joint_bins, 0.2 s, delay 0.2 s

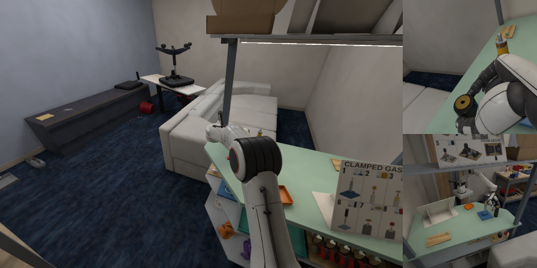R joints -13 39 81 -93 65 158, 876 -21 138, 81 -12 -58, -14 -99 0, 26, tips 21 34 176, 22 98 178, 9 64 89, -14 61 79, -31 59 72. Torso joints 427. Base. Camera 31 163 693, 83 6 -56, 7 -100 0

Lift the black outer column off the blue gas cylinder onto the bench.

128 128 128 128 128 128 58 128 126 128 128 130 128 128 128 128 128 128 128 128 128 128 128 128 128 128
